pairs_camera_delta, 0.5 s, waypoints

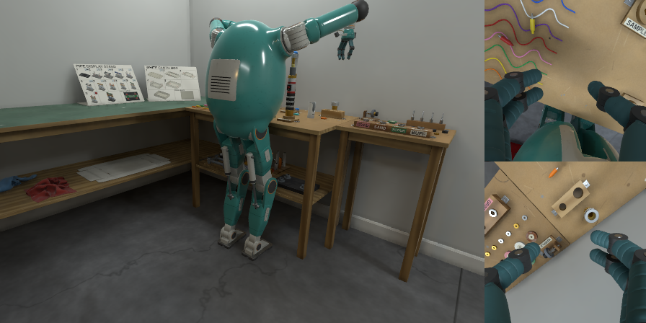R 600 -611 1658, -4 95 32, -22 -32 92, 56, tips 0 -37 145, 12 36 147, -12 36 147. L 100 -552 1799, -3 94 33, 96 12 -26, 50, tips 0 34 145, 12 -33 146, -12 -33 147. Base. Camera 1074, 3 -95 -32

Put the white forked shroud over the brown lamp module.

R: position x=+0 y=+0 z=+1 grip=+1 thumb thumb_x=+0 thumb_y=+0 thumb_z=+0 index index_x=+0 index_y=+0 index_z=+0 middle middle_x=+0 middle_y=+0 middle_z=+0 | L: position x=+159 y=+71 z=-50 rotation rx=+0.7 ry=-22.6 rz=-8.1 grip=+1 thumb thumb_x=+0 thumb_y=-1 thumb_z=+0 index index_x=+0 index_y=+0 index_z=+0 middle middle_x=+0 middle_y=+0 middle_z=+0 | base forward=+0 left=+0 turn_left=+0.0
